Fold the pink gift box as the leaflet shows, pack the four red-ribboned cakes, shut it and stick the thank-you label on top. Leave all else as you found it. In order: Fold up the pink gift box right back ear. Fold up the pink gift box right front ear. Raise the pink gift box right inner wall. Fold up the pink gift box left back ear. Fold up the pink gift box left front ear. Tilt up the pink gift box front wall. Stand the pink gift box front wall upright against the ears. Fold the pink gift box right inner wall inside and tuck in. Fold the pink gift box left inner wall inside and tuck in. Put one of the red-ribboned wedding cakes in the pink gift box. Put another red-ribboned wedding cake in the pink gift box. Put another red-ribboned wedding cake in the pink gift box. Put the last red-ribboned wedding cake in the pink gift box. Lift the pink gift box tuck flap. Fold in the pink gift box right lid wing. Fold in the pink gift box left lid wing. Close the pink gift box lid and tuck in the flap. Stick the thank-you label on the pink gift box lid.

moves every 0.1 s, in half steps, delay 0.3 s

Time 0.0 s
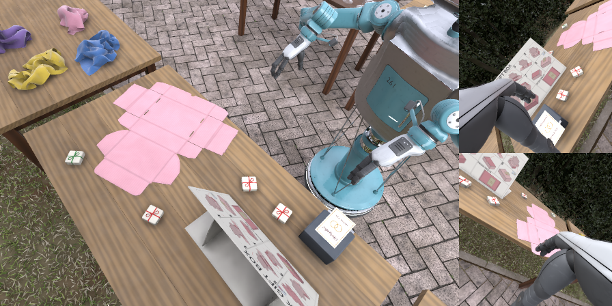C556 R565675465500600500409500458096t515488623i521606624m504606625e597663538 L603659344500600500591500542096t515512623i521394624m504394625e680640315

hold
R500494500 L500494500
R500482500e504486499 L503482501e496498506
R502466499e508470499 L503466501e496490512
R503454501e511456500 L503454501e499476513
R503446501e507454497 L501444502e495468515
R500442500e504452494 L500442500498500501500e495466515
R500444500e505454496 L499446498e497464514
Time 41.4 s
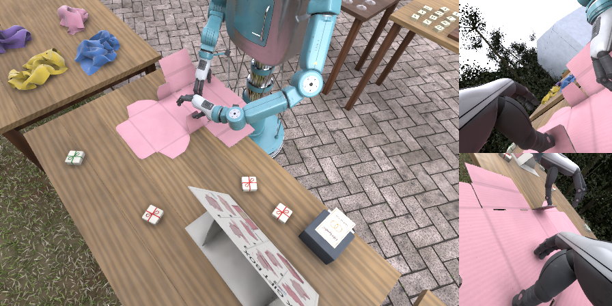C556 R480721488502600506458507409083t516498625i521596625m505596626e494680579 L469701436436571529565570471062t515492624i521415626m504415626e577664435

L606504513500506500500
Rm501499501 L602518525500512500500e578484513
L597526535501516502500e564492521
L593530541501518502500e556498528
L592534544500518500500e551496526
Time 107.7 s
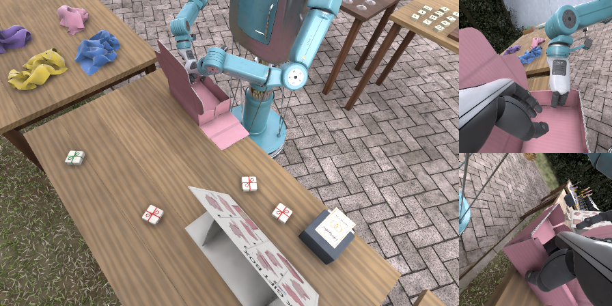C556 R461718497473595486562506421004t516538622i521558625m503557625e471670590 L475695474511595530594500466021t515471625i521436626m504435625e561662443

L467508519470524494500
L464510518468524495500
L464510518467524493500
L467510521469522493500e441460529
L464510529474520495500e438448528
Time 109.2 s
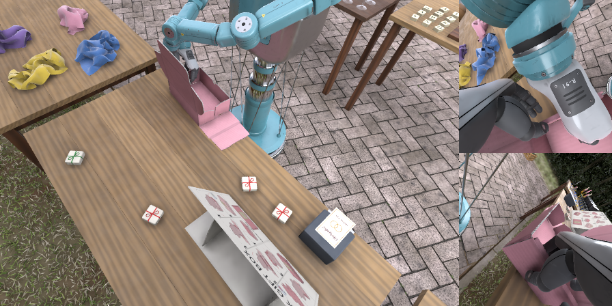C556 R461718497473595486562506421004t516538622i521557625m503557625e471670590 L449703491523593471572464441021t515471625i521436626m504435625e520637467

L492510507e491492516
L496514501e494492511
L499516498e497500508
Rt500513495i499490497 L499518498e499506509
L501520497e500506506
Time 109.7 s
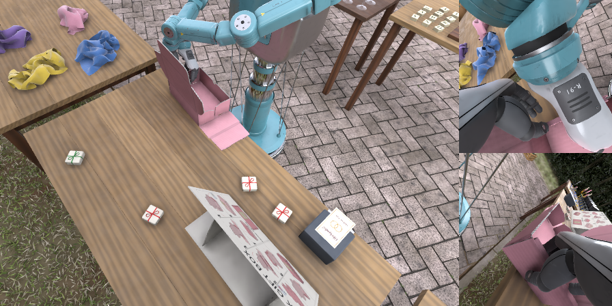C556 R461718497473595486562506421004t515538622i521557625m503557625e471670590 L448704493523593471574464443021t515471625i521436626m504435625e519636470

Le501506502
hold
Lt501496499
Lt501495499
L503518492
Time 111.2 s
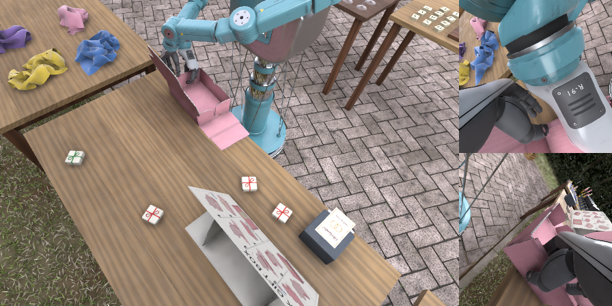C556 R461718497473595486561506421005t514539622i520558626m503558626e471670590 L448706493523592470573463443023t514474624i521436626m504435625e518635472

R497502497 L497502497500500500500t504491500i500498500m500499500
hold
R497502499 L496508500
Lt502495499
hold
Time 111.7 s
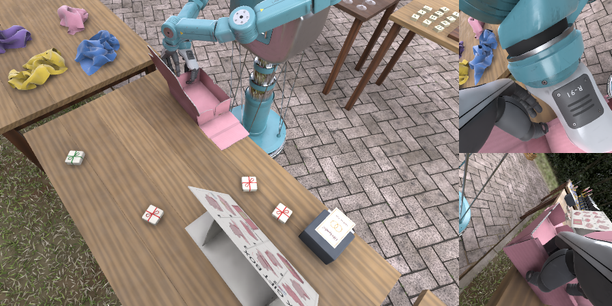C556 R461718497473595487561506421005t515538622i520558626m503557625e471670590 L448705493524592468573461444020t516469625i521435626m504434625e518635473

L501510497t502494498i500502500m500501500
L503506497505500502500
L504504494508502503500t501494498
L504506494
L504510494505500502500t500496499
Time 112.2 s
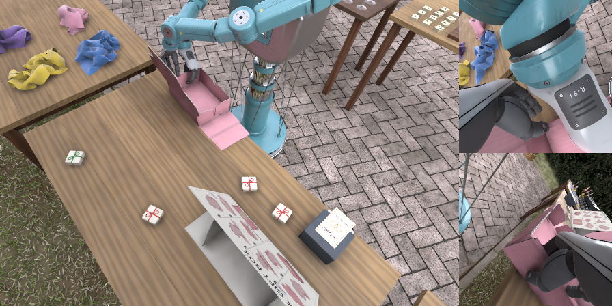C556 R461718497473595487562506421005t515538622i521558626m503557625e471670590 L447705493523592469573462443021t516470625i521435626m504434625e518635472

L503516497t500498499
L502518495
L503520497t500498500
Lt500498500
L504518494t500498500
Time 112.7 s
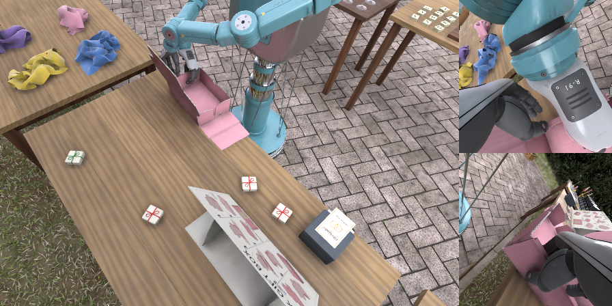C556 R461718497473595487562506421005t515538622i521558626m503558625e471670590 L448705492521594472573466441019t516469624i521436626m504435625e520636468

L503518492
hold
L503514492t501498500
L503506492
L502500493t500499501
L502494495
L501492497t499502501
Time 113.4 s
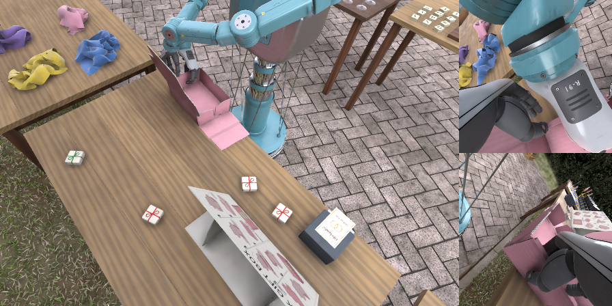C556 R461718497473595487562506421005t515538622i521558626m503558625e471670590 L448705493522594472573466441019t515470624i521436626m504435625e520636469

hold
Lt500502500
L500500500
hold
L500502500t500501500
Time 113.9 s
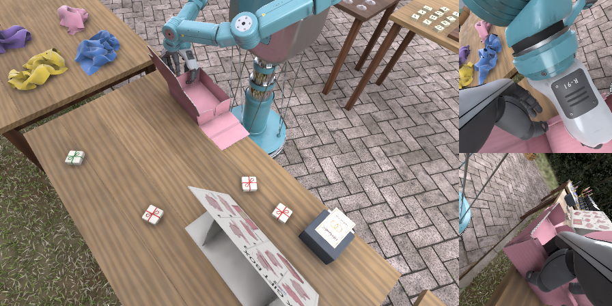C556 R461718497473595487562506421005t515538622i521558626m503558625e471670590 L448704492521594473573466441019t515469625i521436626m504435625e520636467

L500508500
L500514500
L500514500
L501514497
L503516497
L503516497
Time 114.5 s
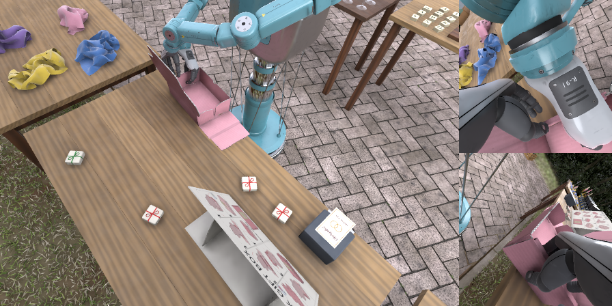C556 R461718497473595487562506421005t515538622i521558626m503558625e471670590 L448705492521594473573466441022t515472625i521436626m504435625e520637467

L502514499t501496499
L499512498
L501512497t501495499
Rt502513495m501494497 L501512497
L501512497
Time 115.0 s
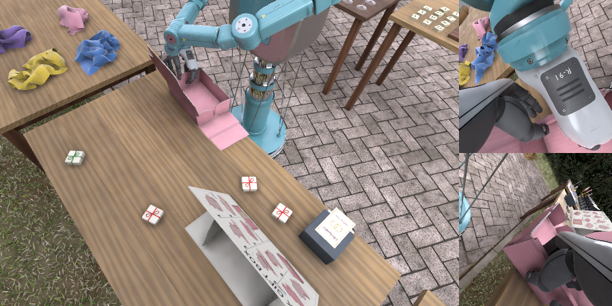C556 R461718497473595487561506421005t515538622i520558626m503557625e471670590 L449708491521594473573466441023t515473625i521436626m504435625e521638468

L502510499
L500506500
hold
hold
L500498500
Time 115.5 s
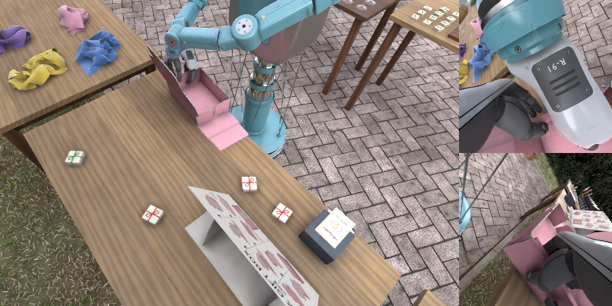C556 R461718497473595487561506421005t515538622i521558626m504557625e471670590 L449711490521594473573466441020t515470624i521436626m504435625e521639468

L500488500497500499500
L501478497t500499500
L501472497
L499472498
L497476503t500501500
L496482506
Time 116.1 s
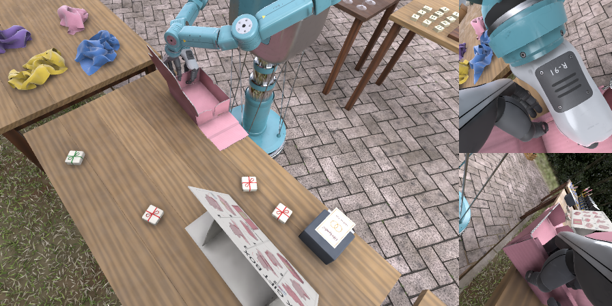C556 R461718497473595487561506421005t515538622i521558626m504557625e471670590 L449709490522593472573465441020t515470624i521436626m504435625e521638467

L493488509
L492494512t500501500
L493504509
L496510506
L499516503
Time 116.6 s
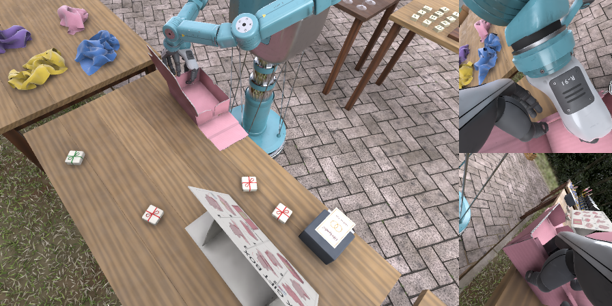C556 R461718497473595487561506421005t515538622i521558626m504557625e471670590 L449703491522593472573465442020t515470624i521436626m504435625e520636466

L498516501498502501500
L500512500
hold
hold
L502512495t500498500
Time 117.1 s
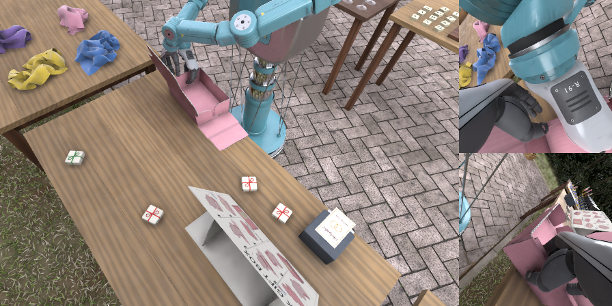C556 R461718497473595487561506421005t515538622i521558626m504557625e471670590 L448705493521593471573465441022t515472624i521436626m504435625e520636470

L504516494
L505520492
L505524490t501497500
L506528489
L508532486
